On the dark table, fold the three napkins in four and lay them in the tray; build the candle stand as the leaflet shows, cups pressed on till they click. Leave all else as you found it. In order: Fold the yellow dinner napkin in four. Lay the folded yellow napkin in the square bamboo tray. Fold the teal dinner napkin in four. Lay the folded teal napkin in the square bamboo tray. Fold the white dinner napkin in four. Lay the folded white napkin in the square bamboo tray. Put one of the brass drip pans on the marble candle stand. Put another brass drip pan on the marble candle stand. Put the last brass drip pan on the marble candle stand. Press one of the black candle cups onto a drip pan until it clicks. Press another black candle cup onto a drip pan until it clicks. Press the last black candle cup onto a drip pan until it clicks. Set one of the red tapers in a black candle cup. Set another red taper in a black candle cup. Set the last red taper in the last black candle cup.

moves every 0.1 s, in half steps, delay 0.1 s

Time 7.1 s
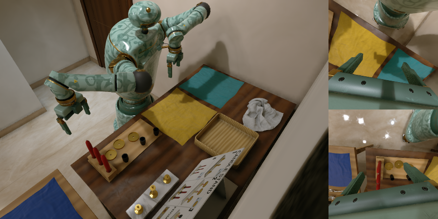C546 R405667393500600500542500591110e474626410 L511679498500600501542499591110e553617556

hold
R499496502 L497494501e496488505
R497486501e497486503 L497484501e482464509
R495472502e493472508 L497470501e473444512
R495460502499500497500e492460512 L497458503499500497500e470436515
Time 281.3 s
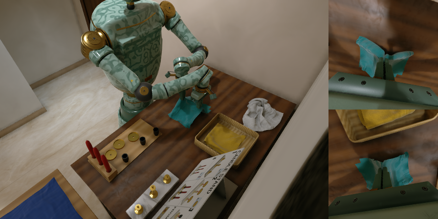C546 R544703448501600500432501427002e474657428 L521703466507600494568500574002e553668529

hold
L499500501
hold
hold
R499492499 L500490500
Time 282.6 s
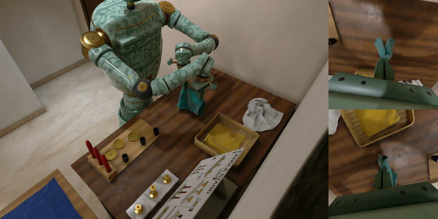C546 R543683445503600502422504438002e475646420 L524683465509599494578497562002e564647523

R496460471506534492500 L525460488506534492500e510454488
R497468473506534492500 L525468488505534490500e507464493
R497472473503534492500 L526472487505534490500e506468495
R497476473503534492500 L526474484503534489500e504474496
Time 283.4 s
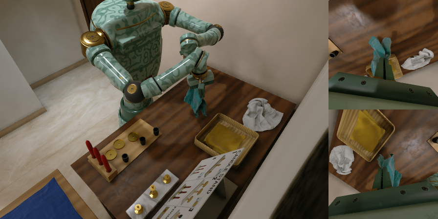C546 R542669433519598503403519484002e467640409 L536669459520598493597482516002e567632519

R498486477499534490500 L529486479501532489500
R498488477499534490500 L531486477499534487500
R498490477499532490500 L529490476499534487500
R500488479498532489500 L531490475498534489500e499512501
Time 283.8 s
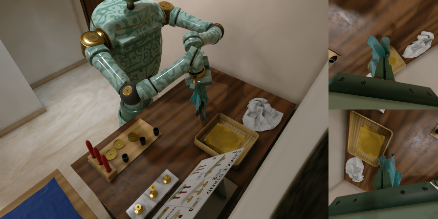C546 R542666427527596497404527509002e463640406 L542666454526596488596473491002e567632519

R501490477498534489500 L531490472498534489500
R504492478496534487500 L534490469495534488500
R505492476495532488500 L535494468494532487500
R511494474494530487500 L540496461492532485500
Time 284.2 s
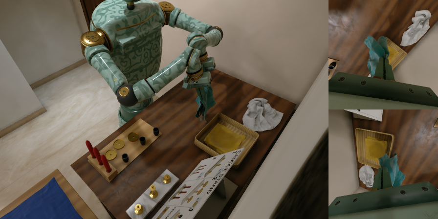C546 R542664422534593488412536532002e461639404 L549664447529593479588465468002e566636519

R518498470492530485500 L544498457494532484500
R527500464491530487500 L552500453491528484500
R534500461489528485500 L556500446488526484500
R540498458489524485500e516510518 L558500445488524484500
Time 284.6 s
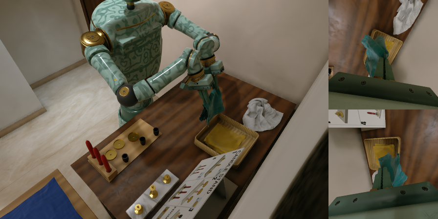C546 R546663415539589474426546548002e462639404 L559664438533589467575454452002e562646518

R540500458491520487500 L555500447489520485500
R531500466491514490500 L541498459491514490500
R519498480493508493500 L527498473493510493500
R510498491 L512498486
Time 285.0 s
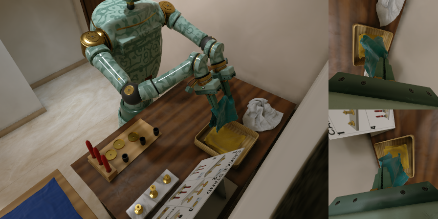C546 R555664407542583462438556555002e465640408 L571664427535583456562444445002e560648517

R503498497499500499500 L504498496
hold
L499498501
hold
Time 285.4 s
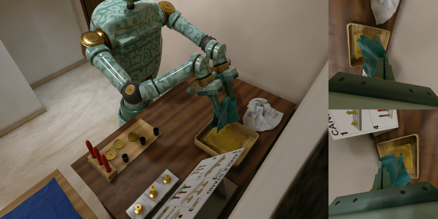C546 R556663406543581460440558555002e466640408 L573664425536581454560442445002e560648517

hold
hold
hold
hold
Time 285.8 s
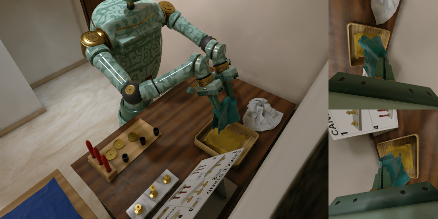C546 R556663406543581461440558555002e466640408 L573664425536581454560442445002e560648517

hold
hold
hold
hold
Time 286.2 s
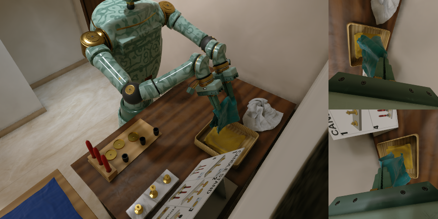C546 R556663406543581461440558555002e466640408 L573664425536581454560442445002e560648517

hold
hold
hold
R496488504 L494488503
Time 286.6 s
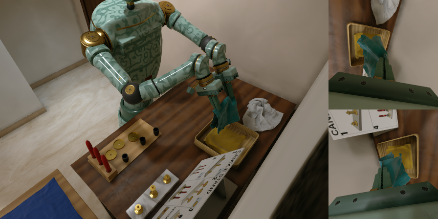C546 R556663406543581461440558555002e466640408 L573664425536581454560442445002e560648517

R491474508501500501500 L490474507500502503500
R484452512504500504500 L484452512503502506500
R478436517507500507500 L478436517505502509500
R474428521508500509500 L472426520504502510500
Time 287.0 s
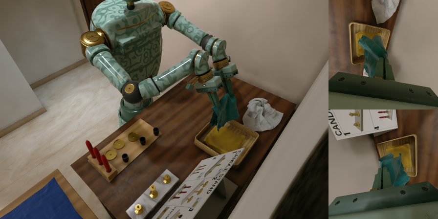C546 R554658407542582462439557556002e466638407 L571659426534582454561444444002e561645516

R471426524508500509500 L469424523505502512500
R466424525508500509500 L466426525506502513500e510446491
R463426528509500510500 L465426527506502513500e512440495
R462428529509500510500 L461426528506502513500e514432501
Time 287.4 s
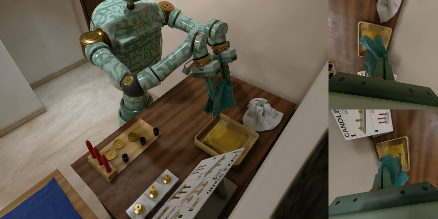C546 R548642412537587467436550559002e467626406 L565643431526586457564451441002e564635514

R462430532509500510500 L460428531506502513500
R460434534511500512500 L460434531505502514500
R460440531511500512500 L462440529505502514500
R468456524508500509500 L471456524505502512500
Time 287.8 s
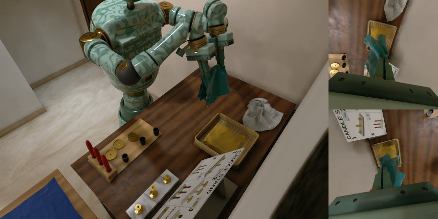C546 R540627418530591473433541562002e465610404 L556628437517590460568460438002e566620515

R479472516505500506500 L481472515502502509518
R491486508 L491486508
L497496503501500501500
hold
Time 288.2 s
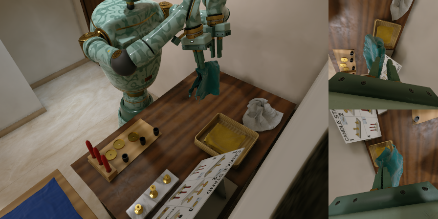C546 R535621422526594476431535564002e463601404 L552621441511592462569465437020e567612517

hold
hold
hold
hold
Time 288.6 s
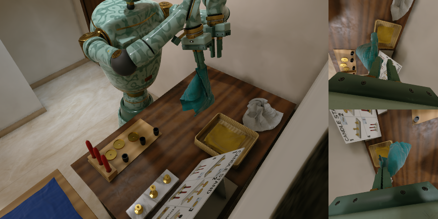C546 R535621422526594476431535564002e463601404 L552621441511592463569466437020e567612517

R497500500501504499500 L501492504497500503504
R496498501504510499500 L504488510494500505512
R496498504507520496500 L506490522491496511500
R495496507510526491500 L511496530488494514500
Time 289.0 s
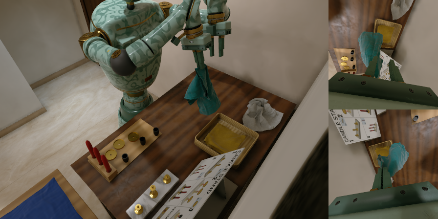C546 R535621422525594477434534566002e463601404 L552620442509592461570466437032e568612518

R497496506512530489500e492500494 L517506539487492515500e521540546
R496496504515532489500 L519514545485488516506e520550552
R498498504513532491500 L519520545486488518500
R498498504513532491500 L514522539488488516500
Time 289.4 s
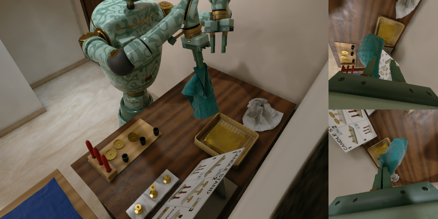C546 R534621423528594480452532582002e461600403 L556621450502588452578468446038e572620528

R498498504515534492500 L504522529488488516500
R497498503515532492500 L495522518487488515500
R497498503515532492500 L490524512487488515500
R498498504515532492500 L488526508487486515503
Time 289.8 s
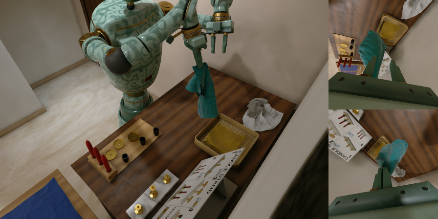C546 R534620423529594482476525594002e459598402 L557626456496582443586473456038e574630538

R500498506516532491500 L486526505485486513500
R498500504516532491500e493502495 L484528504487486512500e488554516
R498500504515534492500 L486530502488486514500
R498500504515534492500 L484532501487486515500
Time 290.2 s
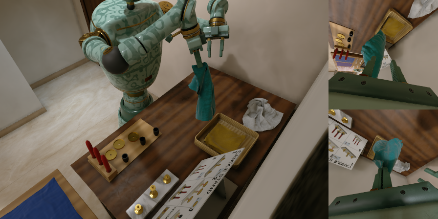C546 R534620424532594486501515599002e457597401 L554632457495575434592479468041e572641543

R500498506515532492500 L486532502485484513500
R498496504515532492500 L483532502485486513500
R498498504515532492500 L482534501485486513500
R498500504513532494500 L482536501488486514503e465560515
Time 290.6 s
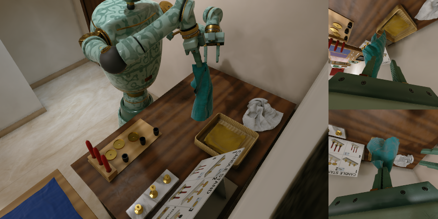C546 R534620425534593488527503596002e455596400 L551639458494567426597487481041e568653548

R498498504514532495500 L482538501488486514500e460562515
R498498504514532495500 L480538499485486513500
R498498504516532494500 L477538499485484511500
R498498504516532494500e494498497 L476536497487484509500
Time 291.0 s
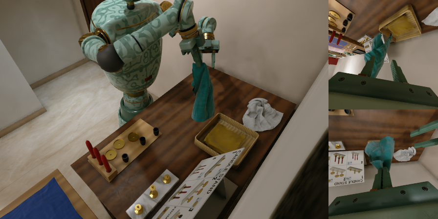C546 R534621426536593489549491586002e454594400 L547647458496558419600496492044e559666552

R497500503516534496500 L469538490486486505500
R498500504516534496500 L462542486484486501500
R498498504514532495500 L456542481486484499500
R498498504512528495500 L453538478486486499500
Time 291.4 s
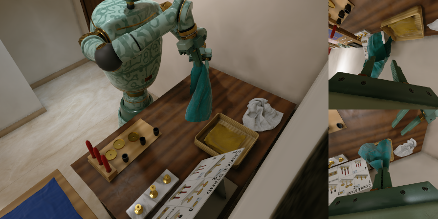C546 R534621426537593491569480570002e452593400 L541655456503549413600500504044e546680555

R499498501510522496500 L461528481489490499500
R499498501506514497500 L476518489493492498500e449528498
R499498501504506499500 L489510497e470516497
hold
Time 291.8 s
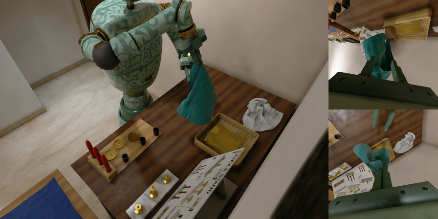C546 R533620427538592491579473555002e451591399 L533662452511541410599501512044e531689554

R500498500500500500500 L500498500
hold
hold
R499500501
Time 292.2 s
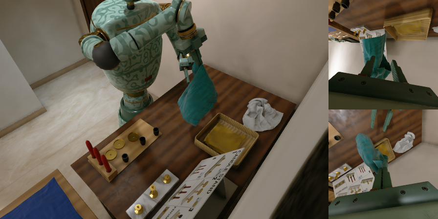C546 R534620427538592492579472555002e451591399 L533662452511541410599500513044e530689554

hold
hold
hold
hold
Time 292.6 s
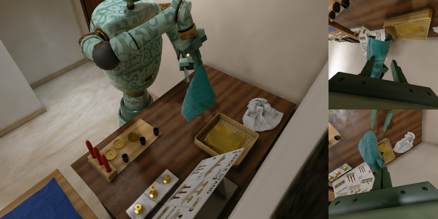C546 R533620427538592492579472555002e451591399 L533662452511541410599500513044e530689554

hold
hold
hold
hold
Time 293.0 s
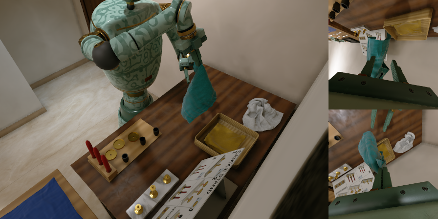C546 R533620427538592492579472555002e451591399 L533662452511541410599500513044e530689554

hold
hold
hold
hold
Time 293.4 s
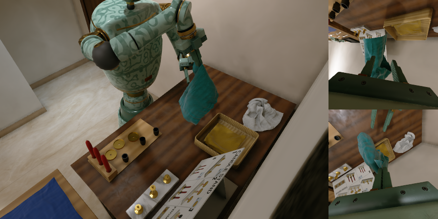C546 R533620427538592492579472555002e451591399 L533662452511541410599500513044e530689554

hold
hold
hold
hold
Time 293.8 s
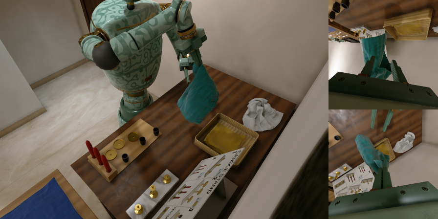C546 R533620427538592492579472555002e451591399 L533662452511541410599500513044e530689554

hold
hold
hold
hold
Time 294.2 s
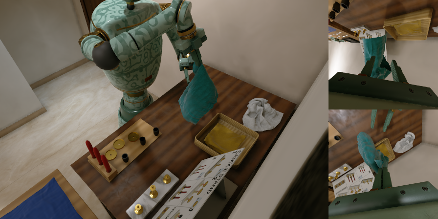C546 R533620427538592492579472555002e451591399 L533662452511541410599500513044e530689554

hold
hold
hold
hold
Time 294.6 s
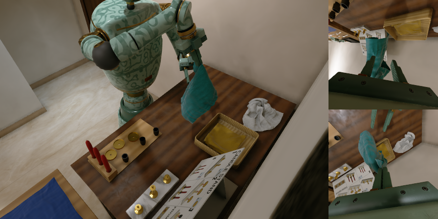C546 R533620427538592492579472555002e451591399 L533662452511541410599500513044e530689554

hold
L502494496499498499500
L505488487497496500500
L511478476494494500500
L516470470494492500500
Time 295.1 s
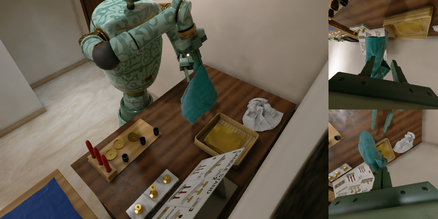C546 R533620427538592492579472555002e451591399 L533661450513540409599500514044e529689552

L519464464493490498500
L517464463493488498500
L517464463493488498500
L517466465493490498500
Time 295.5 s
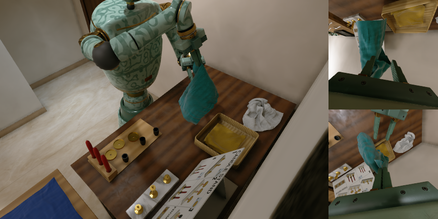C546 R533620427538592492579472555002e451591399 L537654443520536409598500521044e529688541

L512474475494492497500
L509484486496494498500
L503492494
L500496500
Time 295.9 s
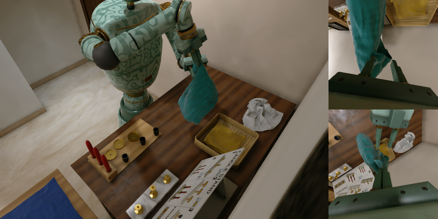C546 R533620427538592492579472555002e451591399 L540648437526532409596500527044e529687533

hold
hold
hold
hold
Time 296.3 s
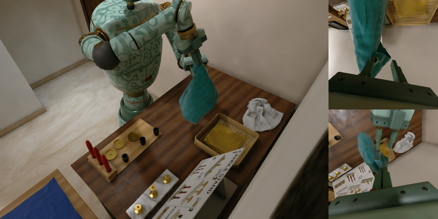C546 R533620427538592492579472555002e451591399 L540648437526531409596500527044e529686533

hold
hold
hold
hold
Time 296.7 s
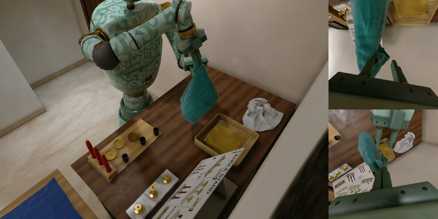C546 R533620427538592492579472555002e451591399 L540648437526531409596500527044e529687533

hold
hold
L499502493
L499506484
L501508480
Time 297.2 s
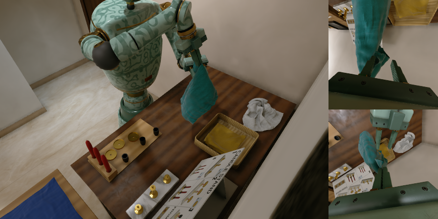C546 R533620427538592492579472555002e451591399 L540649436526531409596500527044e529686533

L505510479
L505508479
L505506479
L503504486
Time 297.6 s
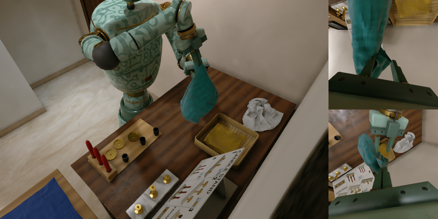C546 R533620427538592492579472555002e451591399 L541651431526531409596500527044e529686531

L500502492
hold
L500500500
hold
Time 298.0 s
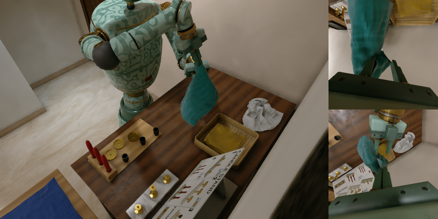C546 R533620427538592492579472555002e451591399 L542651429526531409596500527044e529685530

hold
L500498500
hold
hold
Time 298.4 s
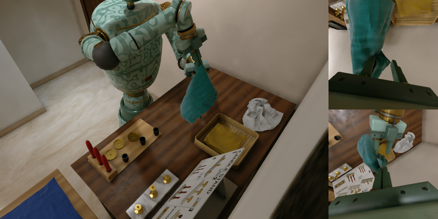C546 R533620427538592492579472555002e451591399 L542651429526531409596500527044e529685530

hold
hold
hold
hold
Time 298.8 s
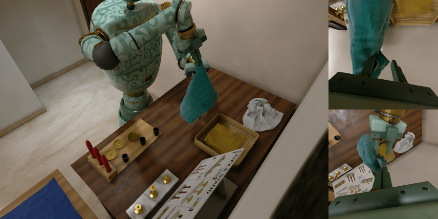C546 R533620427538592492579472555002e451591399 L542651429526531409596500527044e529685530

hold
hold
hold
hold
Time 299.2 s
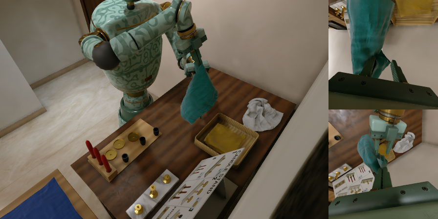C546 R533620427538592492579472555002e451591399 L542651429526531409596500527044e529685530

hold
hold
hold
hold
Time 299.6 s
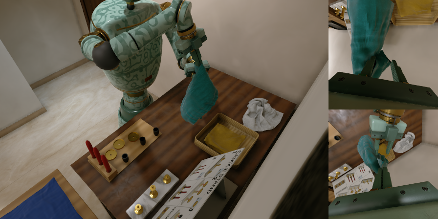C546 R533620427538592492579472555002e451591399 L542651429526531409596500527044e529685530

hold
hold
L500500500500500500497
L500502494
L501504486500500500497
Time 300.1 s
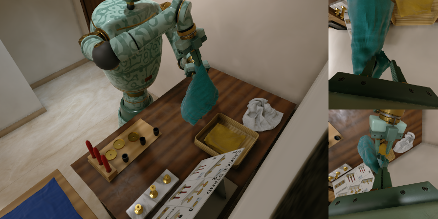C546 R533620427538592492579472555002e451591399 L542651429526532409596500527041e529685530

L501504483
L499504484
L498502491
hold
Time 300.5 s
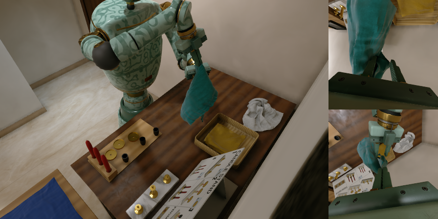C546 R533620427538592492579472555002e451591399 L542652425526532409596500527038e529685528

hold
hold
hold
hold
